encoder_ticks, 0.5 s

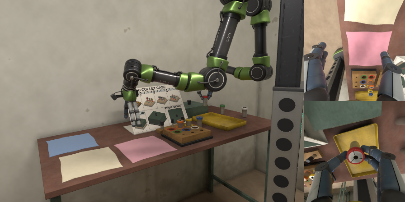R joints 18 -12 115 38 -91 109, 405 -256 164, 0 -1 -100, -54 -84 1, 27, tips 0 -21 144, 12 23 146, -12 22 146. L joints 43 11 95 38 -93 111, 467 492 193, 0 0 -100, 85 -53 0, 126, tips 0 75 145, 12 -74 147, -12 -74 147. Torso joints 832. Base. Camera -179 1237 474, 56 -80 -20, -82 -57 -4
2253,1910,3356,2480,1018,3292,27,0,-21,144,12,23,146,-12,22,146,2541,2171,3125,2484,995,3310,126,0,75,145,12,-74,147,-12,-74,147,832,0,0,2048

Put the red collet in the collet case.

1985,1940,3329,2474,1045,3334,12,0,-10,140,12,13,143,-12,13,143,2542,2171,3124,2484,995,3310,126,0,75,145,12,-74,147,-12,-74,147,832,0,0,2048
